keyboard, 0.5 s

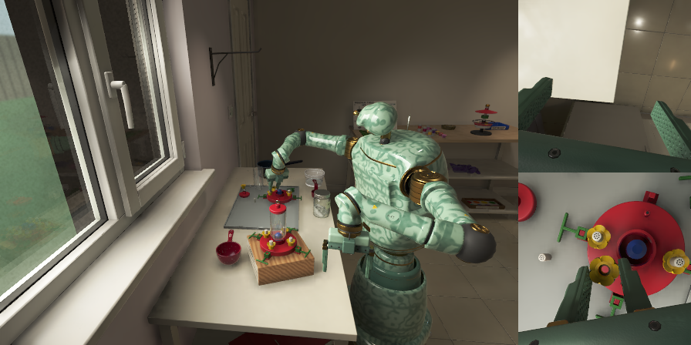R 55 633 1386, -15 92 37, 93 1 36, 30. L 234 591 694, -4 99 -12, 97 0 -26, 110. Base. Camera 1525, -1 37 93, 100 4 0

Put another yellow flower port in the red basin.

R> d19 f22 s15 q2 x8
